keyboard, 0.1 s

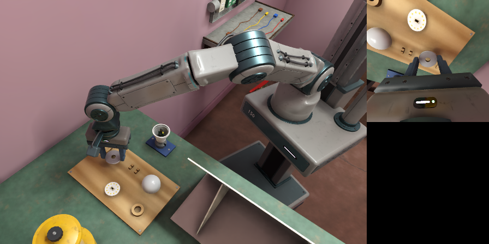R -156 681 444, 0 100 0, -100 0 9, 49. Camera 738, 6 75 66, 100 -9 0

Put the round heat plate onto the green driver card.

> d17 r10 w11 q3 x16
